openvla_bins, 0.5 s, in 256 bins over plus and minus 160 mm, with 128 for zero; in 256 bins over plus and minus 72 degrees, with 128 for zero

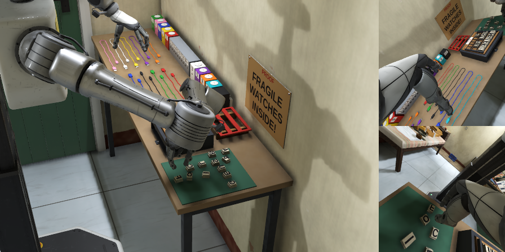R -31 125 1595, -3 83 55, -92 20 -35, 13, tips 15 30 134, 16 72 136, 7 46 78, -11 44 71. L -237 -314 1924, 0 83 55, -100 -5 7, 104, tips 9 10 133, 25 -112 135, 6 -113 135, -11 -113 131. Base. Camera 1048, 0 -83 -56

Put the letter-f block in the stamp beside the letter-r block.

125 141 124 128 128 128 31 128 128 128 128 128 128 128 128 129 128 128 128 128 128 128 128 128 128 255 128 128 128 128 128 128 128 128 128 128 128 128 128 128 128
